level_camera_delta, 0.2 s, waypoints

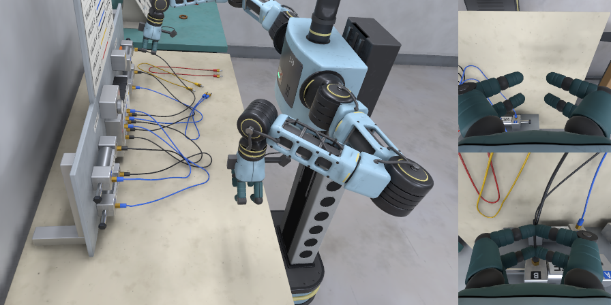R -252 707 1386, -21 98 -3, 12 0 -99, 0, tips 19 -5 109, 19 6 109, -19 5 109, -19 -5 109. L 103 651 609, 0 100 0, 12 0 -99, 28, tips 19 22 109, 19 -22 109, -19 -22 109, -19 22 109. Base. Camera 842, 7 65 76, 99 -11 0

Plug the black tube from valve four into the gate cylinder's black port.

R488498499500500500500t500515485i500478477m500480477r500521477 L500500500500500500499t500500500i500500500m500500500r500500500 B500500500
